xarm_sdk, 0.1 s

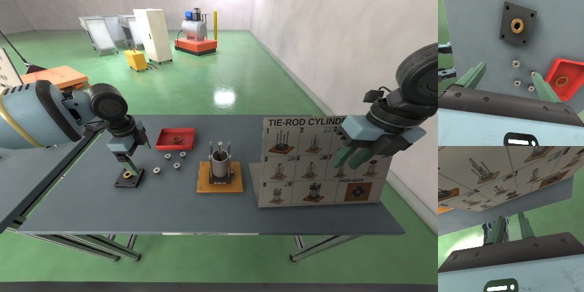R 417 -310 220, 1 1 -100, -9 -100 -1, 30. L 511 266 123, 0 0 -100, 100 0 0, 100. Base. Head 0 45. Camera 191 0 503, 71 0 -71, 0 -100 0
right.set_servo_cartesian([417.0, -309.5, 220.1, -179.6, -0.3, -5.1])
right.set_gripper_position(233)
left.set_servo_cartesian([511.0, 265.7, 122.6, 179.7, 0.2, 89.8])
left.set_gripper_position(775)
base.move(0.0, 0.0, 0.0)
head.move(0.3, 45.0)

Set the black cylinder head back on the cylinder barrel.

right.set_servo_cartesian([417.2, -309.4, 220.1, -179.7, -0.3, -5.1])
left.set_servo_cartesian([509.4, 317.8, 102.1, 179.8, 0.0, 89.9])
base.move(0.1, -0.1, 0.0)
